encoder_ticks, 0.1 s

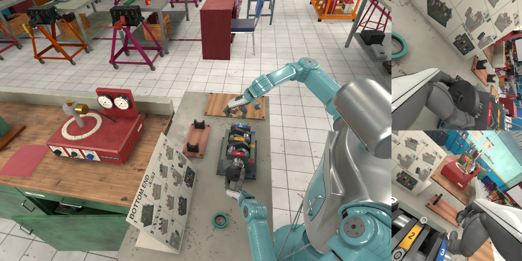R joints 111 57 -91 116 68 -77 61, 522 -239 202, 0 0 -100, 100 1 0, 13, tips 17 27 107, 17 66 108, 6 44 74. L joints 43 44 -61 124 34 -38 153, 453 4 90, 16 -99 0, -63 -10 77, 81, tips 17 0 125, 22 -98 127, 6 -96 126. Torso joints 288. Base. Camera 354 581 938, 30 -65 -70, -93 -36 -7
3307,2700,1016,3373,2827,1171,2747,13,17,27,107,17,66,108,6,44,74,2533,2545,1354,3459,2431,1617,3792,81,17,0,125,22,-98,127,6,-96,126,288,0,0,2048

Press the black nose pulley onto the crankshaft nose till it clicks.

3307,2700,1015,3374,2826,1171,2747,13,16,27,107,18,67,108,6,44,73,2527,2529,1361,3456,2426,1605,3789,67,19,-32,123,22,-86,129,6,-75,124,288,0,0,2048
